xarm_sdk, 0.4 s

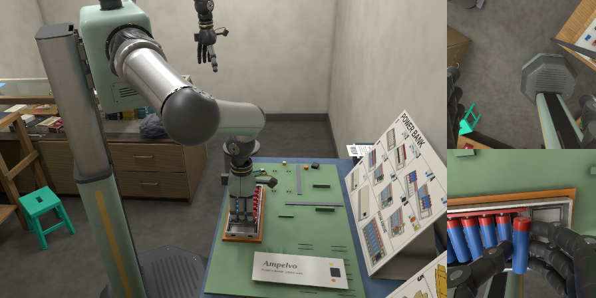R 279 -379 58, -1 0 -100, -48 -88 0, 14, tips 0 -17 145, 23 18 146, 0 15 146, -23 12 146. L 415 298 302, 0 0 -100, 0 -100 0, 126, tips 0 76 145, 23 -74 147, 0 -74 147, -23 -74 147. Base. Camera 0 -1123 735, 26 83 -50, 94 -34 -7
right.set_servo_cartesian([279.1, -379.2, 57.9, -180.0, 0.4, -28.7])
right.set_gripper_position(94)
right.move_thumb(0.0, -17.1, 144.6)
right.move_index(23.0, 18.0, 145.8)
right.move_middle(0.0, 14.6, 146.3)
right.move_ring(-23.0, 12.0, 146.1)
left.set_servo_cartesian([414.5, 297.9, 302.3, 180.0, 0.1, 0.0])
left.set_gripper_position(850)
left.move_thumb(0.0, 75.7, 144.9)
left.move_index(23.0, -74.1, 146.5)
left.move_middle(0.0, -74.1, 146.5)
left.move_ring(-23.0, -74.1, 146.5)
base.move(0.0, 0.0, 0.0)

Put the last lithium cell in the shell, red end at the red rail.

right.set_servo_cartesian([278.2, -380.6, 52.2, -180.1, -2.4, -21.7])
right.set_gripper_position(4)
right.move_thumb(0.0, -8.2, 141.4)
right.move_index(23.0, 15.9, 145.2)
right.move_middle(0.0, 7.4, 143.5)
right.move_ring(-23.0, 7.4, 144.3)
left.set_servo_cartesian([414.6, 297.9, 302.2, 180.0, 0.1, 0.0])
